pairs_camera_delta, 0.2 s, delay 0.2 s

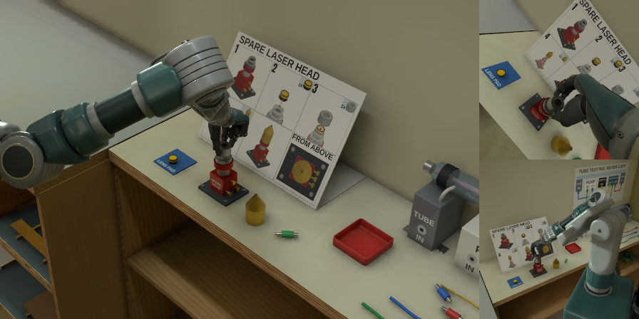R -38 -32 1874, -1 81 59, 43 -53 73, 27, tips 16 26 124, 25 68 125, 5 68 124, -10 40 61, -21 40 55. Base. Camera 1222, 1 -80 -59

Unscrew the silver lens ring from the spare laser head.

position x=+0 y=-3 z=+1 rotation rx=+0.6 ry=-16.9 rz=-12.8 grip=-15 thumb thumb_x=+3 thumb_y=+37 thumb_z=-16 index index_x=-3 index_y=-20 index_z=-7 middle middle_x=+0 middle_y=-18 middle_z=-8 ring ring_x=+0 ring_y=+0 ring_z=-3 little little_x=+0 little_y=+1 little_z=-3 | base forward=+0 left=+0 turn_left=+0.0
